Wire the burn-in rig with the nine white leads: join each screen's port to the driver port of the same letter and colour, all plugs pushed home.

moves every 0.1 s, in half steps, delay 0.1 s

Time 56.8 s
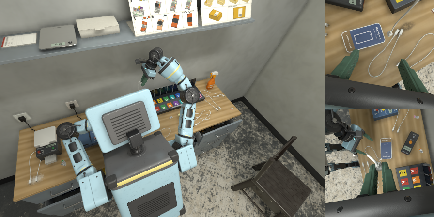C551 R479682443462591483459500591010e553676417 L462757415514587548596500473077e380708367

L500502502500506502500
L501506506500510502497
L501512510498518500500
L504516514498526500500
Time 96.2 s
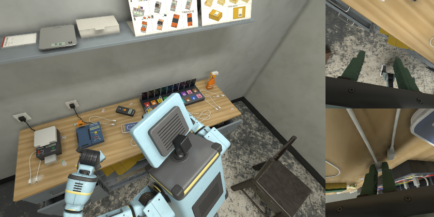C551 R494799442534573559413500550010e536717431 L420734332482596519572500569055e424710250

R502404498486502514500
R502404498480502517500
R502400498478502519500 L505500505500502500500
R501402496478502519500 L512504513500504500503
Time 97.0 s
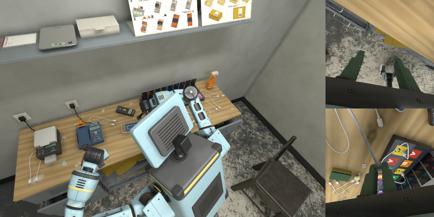C551 R494757441514592536416492553010e561694439 L426736337483596522576499565058e423709253

R503400494476504519500 L573524569506520501500
R505402493476506519500 L573524571506520501500e490478568
R507402493474506517500 L574524573508522501500e493478569
R509402491474508517500 L573524571508522501504e495482575
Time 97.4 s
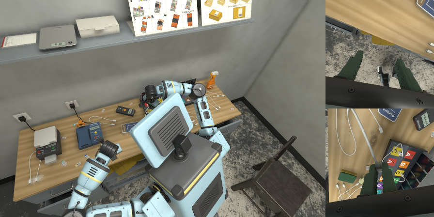C551 R495735439500598519419489557010e571688439 L441741352486595528585497553062e421705266

R507400489474508517500 L575524571508522501500e498486581
R509402489474508515500 L573524571508520501500e503488586
R510400487474508515500 L573524571508520503500
R510402487474508515500 L573524571508522503505
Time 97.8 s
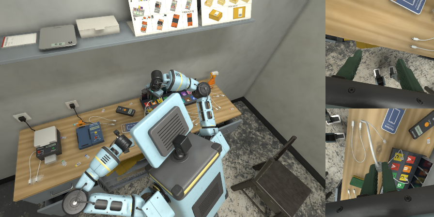C551 R497713437487599499424491564010e577684438 L458746367490593535592496538066e420701284

R508402487473508513500 L575524571508522503500
R508402487473508513500 L576524573509520505500e524496596
R509414489475506511500 L573524571509520505500e529496591
R509430491479506511500 L571524570509520505504e531506587
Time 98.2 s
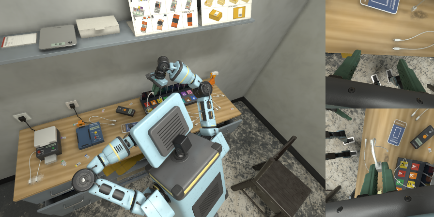C551 R499691434476595481429496570010e577680435 L475752383493590542597497523071e424701305

R503452494487504508500 L564522563509518505500e529510575
R501468496493502505500 L555518554508514503500e530504561
R502484498 L539512537506510501500
R500496500498500500500 L525506523504506501500
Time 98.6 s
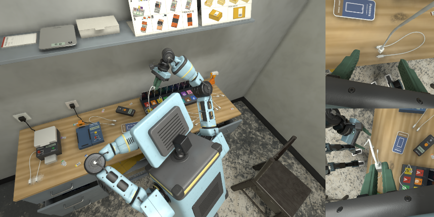C551 R500679433469591471431500572010e575677433 L489756397496588548600499510075e432701322

L511504511502504502500
L502502504
R500500500
hold
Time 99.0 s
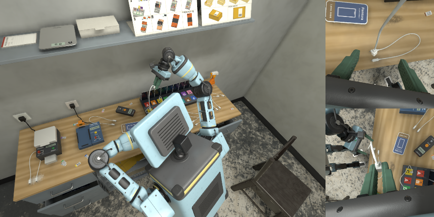C551 R500678433469590470431500572010e575677433 L493757400497587550600500507075e434702326

hold
hold
hold
hold
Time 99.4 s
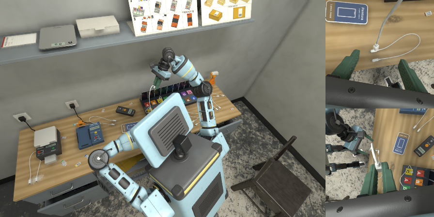C551 R500678433469590470431500572010e575677433 L493757400497587550600500507075e434702326

hold
hold
hold
hold
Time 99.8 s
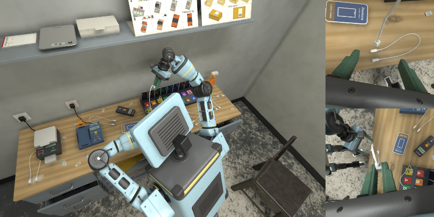C551 R500678433469590470431500572010e575677433 L493757400497587550600500507075e434702326

hold
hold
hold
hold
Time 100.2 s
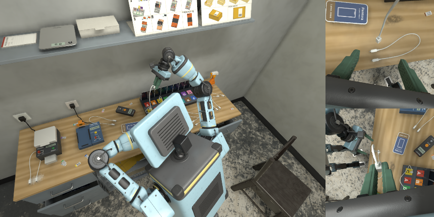C551 R500678433469590470431500572010e575677433 L493757400497587550600500507075e434702326

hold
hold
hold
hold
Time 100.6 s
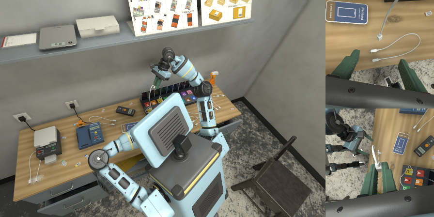C551 R500678433469590470431500572010e575677433 L493757400497587550600500507075e434702326

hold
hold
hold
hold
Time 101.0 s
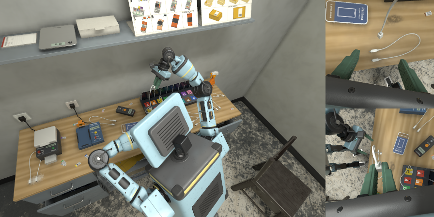C551 R500678433469590470431500572010e575677433 L493757400497587550600500507075e434702326

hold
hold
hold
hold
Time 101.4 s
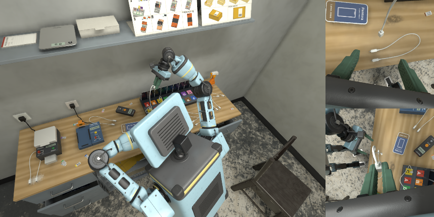C551 R500678433469590470431500572010e575677433 L493757400497587550600500507075e434702326

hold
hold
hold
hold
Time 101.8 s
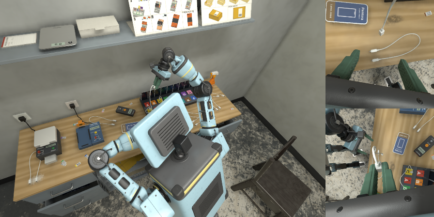C551 R500678433469590470431500572010e575677433 L493757400497587550600500507075e434702326

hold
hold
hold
R498500498 L498500500500498500500
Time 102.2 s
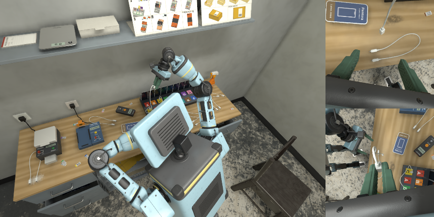C551 R500678433469590470431500572010e575677433 L493757400497587550600500507075e434702326

R498500496 L498502500498496500500
R495500495 L498502498498494500500
R493500495 L496504497498492500500
R493500493 L494506497498490500500
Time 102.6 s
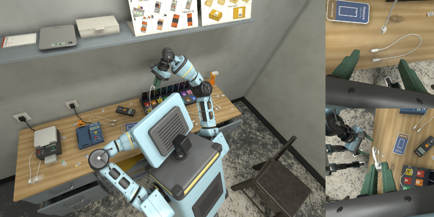C551 R499679432469590470431500572010e575677433 L492758400495587549600500509075e434702326

R491500491 L494506497498486500500
R489500489 L493506495496484500500
R488500487 L491508495496482502500
R486500486 L489510495496480502500
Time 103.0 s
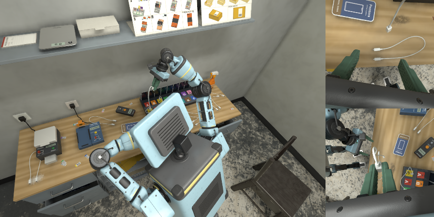C551 R497679430469590470431500572010e573677432 L491759399490588546598501519075e435701327

R484500486 L489510493496478502497
R482500484 L487512492496476502500
R482498482 L485512492499472504500
R479498478 L485514492499470504500e516490514
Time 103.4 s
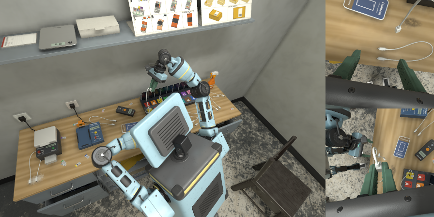C551 R494679427469590470431500572010e571676431 L488761397481589542594503535072e437701330

R479500478 L485514492499470506500
R477500479 L485514492499468506500
R477500479 L485514492501468506500
R479500478 L485514490501470506497
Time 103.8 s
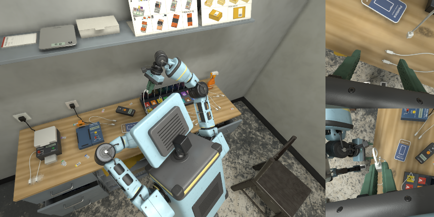C551 R489678422469590470431500572010e567675429 L485764396469588535583507556072e441699333

R481500480 L487512492503474508500
R482500482 L487512494503476508500
R484500484 L489512493503476506500
R484500486 L489510493503478506500
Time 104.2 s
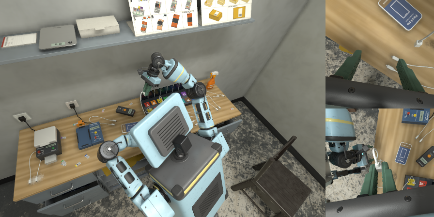C551 R485679418469590470431500572010e564675427 L482767394458586529569510572069e443700336

R486498488 L491508495503482506500
R489498489 L493508495503486506500
R491500491 L493506495502488504500
R493500493 L494504497502490504500e507498505
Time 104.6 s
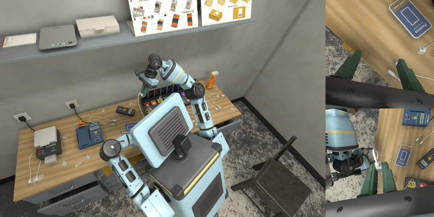C551 R482678415469590470431500572010e561674425 L480769393450583524557510582069e446701339

R493500493 L496504499502490504500
R495500495 L498502498
L498502498500496502500
R498500498
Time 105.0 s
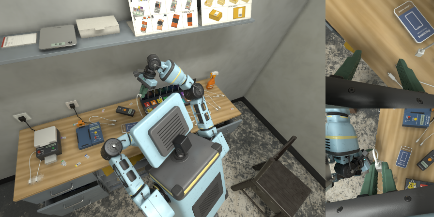C551 R480679414469590470431500572010e560674424 L479770392447582522551510585069e447701340

hold
R500500500
hold
hold
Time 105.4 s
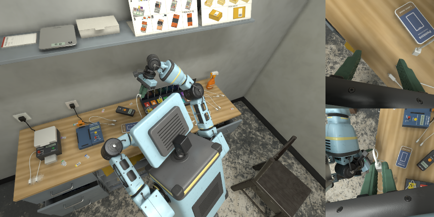C551 R480679413469590470431500572010e560674424 L478770392446582521550510586069e447701340

hold
hold
hold
hold
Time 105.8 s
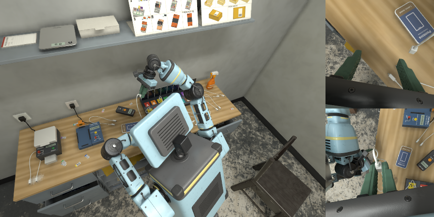C551 R480679414469590470431500572010e560674424 L478770392446582521550510586069e447701340

hold
hold
hold
hold
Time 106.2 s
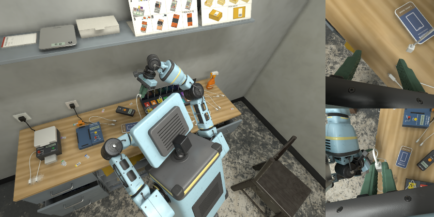C551 R480679414469590470431500572010e560674424 L478770392446582521550510586069e447701340

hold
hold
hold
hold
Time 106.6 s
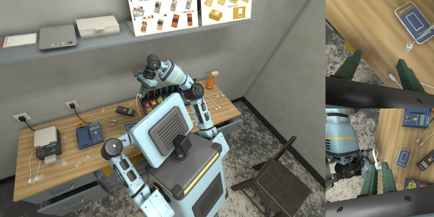C551 R480679414469590470431500572010e560674424 L478770392446582521550510586069e447701340

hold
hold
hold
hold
